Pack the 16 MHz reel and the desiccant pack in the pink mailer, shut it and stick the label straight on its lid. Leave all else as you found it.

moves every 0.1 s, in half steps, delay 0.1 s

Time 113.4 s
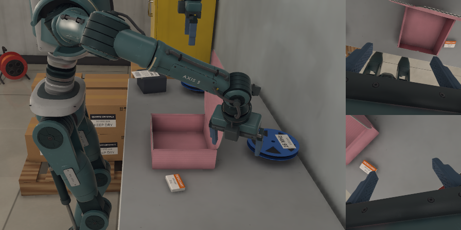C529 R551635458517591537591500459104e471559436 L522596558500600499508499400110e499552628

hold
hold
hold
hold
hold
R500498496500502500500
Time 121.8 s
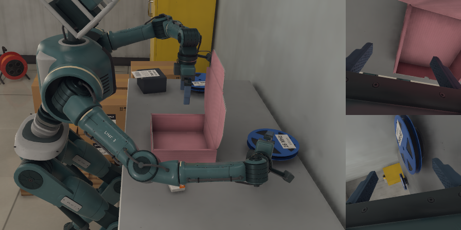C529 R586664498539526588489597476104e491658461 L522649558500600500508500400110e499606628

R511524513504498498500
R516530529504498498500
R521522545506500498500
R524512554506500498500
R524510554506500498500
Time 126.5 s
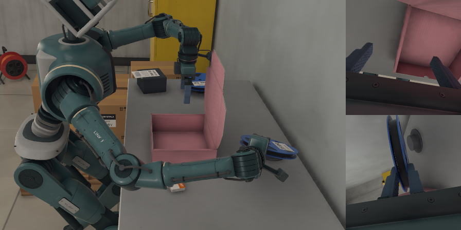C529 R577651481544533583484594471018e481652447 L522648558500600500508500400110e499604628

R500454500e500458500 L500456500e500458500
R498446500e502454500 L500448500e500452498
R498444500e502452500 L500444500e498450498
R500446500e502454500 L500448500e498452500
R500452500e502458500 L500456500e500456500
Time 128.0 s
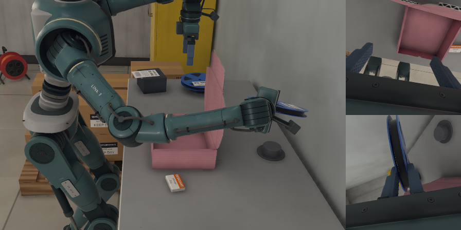C529 R577615481544533583484594471018e482617447 L522612558500600500508500400110e499569628

R498454500e500458500 L498456500e500456500
R500454500e502458502 L498456500e500456500
R500456500e502458502 L500456502e500456500
R500460502e500458500 L500462502e500458502
R500470502e498464500 L500472500e500466502
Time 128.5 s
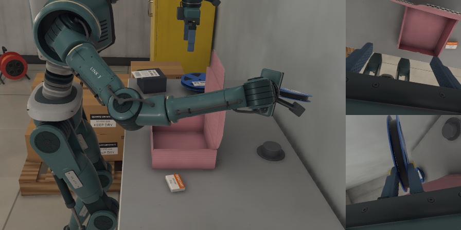C529 R577603481544533583484594471018e482605447 L522599558500600500508500400110e499557628

R500480500e498478500 L500484500e500478500
L500494500
hold
hold
hold
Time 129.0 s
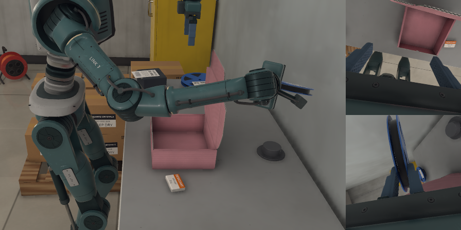C529 R577599481544533583484594471018e481600447 L522596558500600500508500400110e499552628

hold
hold
B497497500
B492491500
B486485500
B481480500
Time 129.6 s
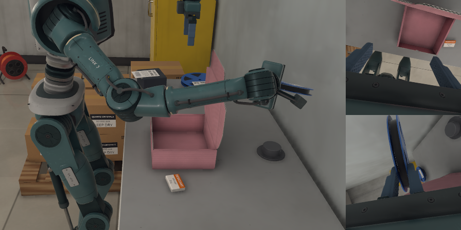C529 R576599480544533583484594471018e480600446 L521596556500600499508499400110e498552627

B476475501
B473470501
B470467501
B469466500
B468465500
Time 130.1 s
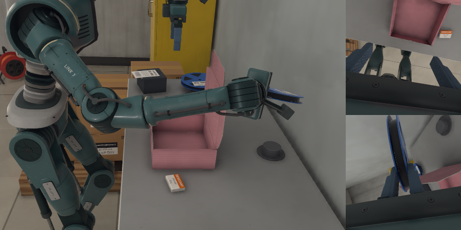C529 R564599465544533583484594471018e468600431 L508596541500600499508499400110e485552611

B468466501
B469467501
B472469500
B475473500
R500498500502500500500 B479477501
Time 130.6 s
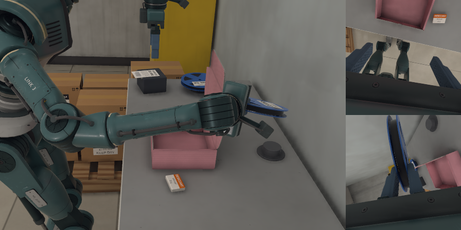C529 R548599445544533583484594471018e453600411 L492595521500600500508500400110e470552592

B483482501
B489488500
B494494500
hold
hold
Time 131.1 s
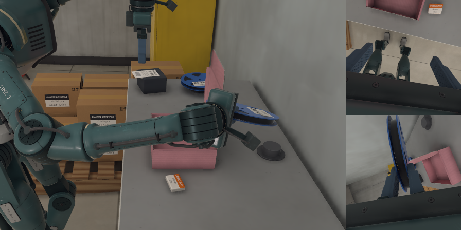C529 R541599436544533584484594471018e445600402 L485595512500600500508500400110e462552583

R500498502
hold
hold
hold
R496502502 L500502506500502498460
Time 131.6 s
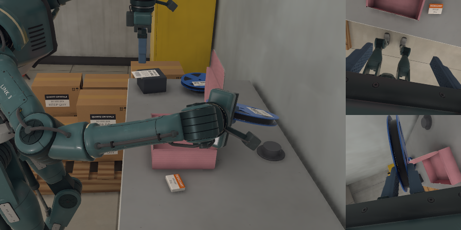C529 R541599436544533584484594471018e445600402 L485595512500600500508500400110e462552583

R475514514500502500500 L506510528498510494460
R450528527498504502500 L513520553495518488460
R423542543494504502500 L519526577493524480460
R407550556494504502500 L522530589491530479460
R404554566492504505500 L522532593491532479462
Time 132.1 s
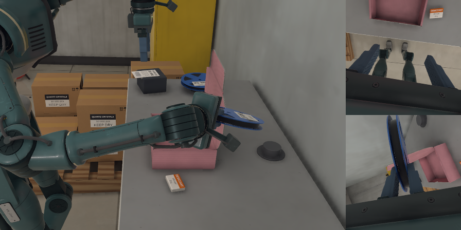C529 R531605442546536581482593469018e434604396 L488599523509600496496496400082e460555596

R411554574492504505500 L522532593490532477500e447536608
R425554587492504505500 L524532593490532477500e436532602
R442552600492504505500 L522532593491530479500
R465546612492504505500 L522532591493530478500
R484542619494504504500 L524532591492532476500
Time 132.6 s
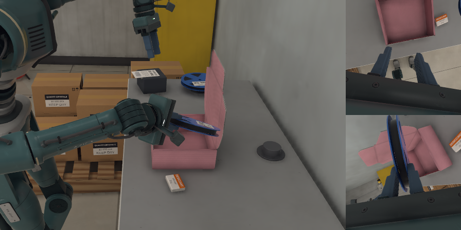C529 R510621464548546575475589462018e417603388 L494608548526595481465491407044e444565624

R494538623494504504500 L524532591490532477500
R496538623494504504500 L522532591490532477500
R498538622492504505500 L520530591490532477500
R497536616492504505500 L520530589493530478500
R498530596496504502500 L517526577493526480500
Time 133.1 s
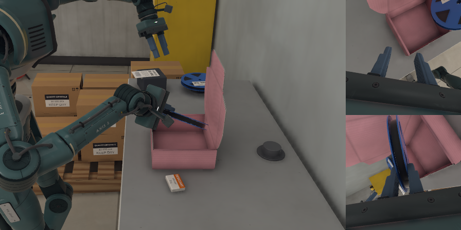C529 R507633496549554568468584456018e432618404 L500617573538585464438495422044e422576641

R498522570498502502500 L514518559495522484500
R498510538 L508510532497512490500
R501502512500500498500 L503502510
hold
hold
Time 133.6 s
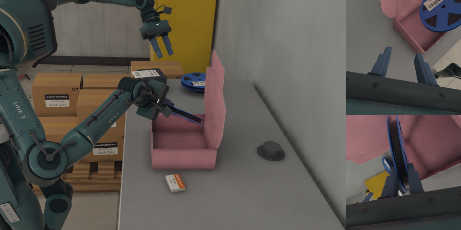C529 R507638513549558565466582454018e438627418 L503621587542579454426500432044e413578644

R504520506e502500506
R511540515
R513550519
R513550521500500500500
R515552519
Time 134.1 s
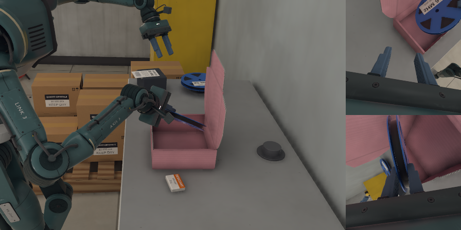C529 R509646515549557566466582454018e438629421 L503621587542579455427500432044e413578645

R515550519
R511550519
R511544517500500500512
R507526510498500502500
R502508502496500502526
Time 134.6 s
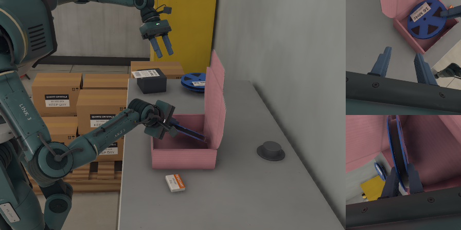C529 R513660520549558565465581454018e438633428 L503621587542579455427500432044e413578645

R498506498492502506500
R500510498489502509521
R500514496485500511500
R498518496483500513519
R498522498481500515500
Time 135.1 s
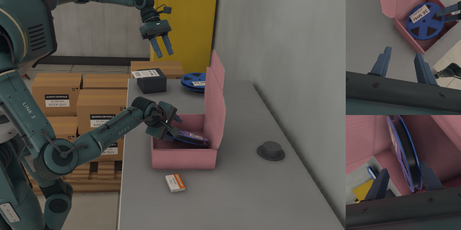C529 R513663520545567559460574447058e441632431 L503621587542579455426500432044e413578645

R500526500479500515519
R500528500479500515500
R502530500479500515518e528486526
R502530500479500513500e528484528
R500526500481500513515
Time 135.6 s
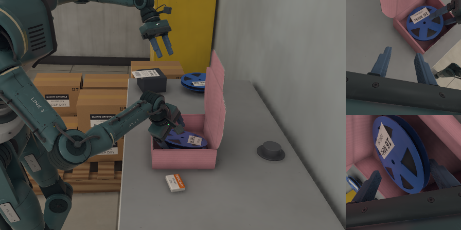C529 R513671520534582545450557434095e448629438 L503621587542579455427500432044e413578645

R500526500481500515500
R500524500483500513500
R498518496485500511500
R495512492487500509500
R498504494492500506500
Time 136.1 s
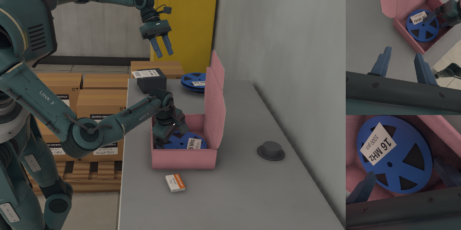C529 R513678520523592531444538426110e453626446 L503621587542579455427500432044e413578645

R498502498
hold
hold
R500466500
R502432500498500498500
